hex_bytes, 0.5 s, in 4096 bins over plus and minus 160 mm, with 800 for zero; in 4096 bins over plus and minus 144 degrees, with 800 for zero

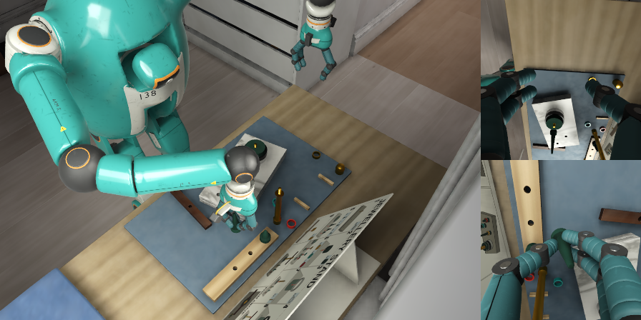R -28 873 525, -7 100 4, -77 -8 63, 3, tips 0 -11 145, 12 9 146, -12 9 146. L 183 758 948, 0 100 0, 74 0 -68, 59, tips 0 39 145, 12 -38 146, -12 -38 147. Base. Camera 980, -2 77 64, 100 2 0

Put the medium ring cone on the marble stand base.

330B6181B7FF8027BAFFF8007AB82B80084B81E80084781C800800800800800800861800800800800800800800800800800800800
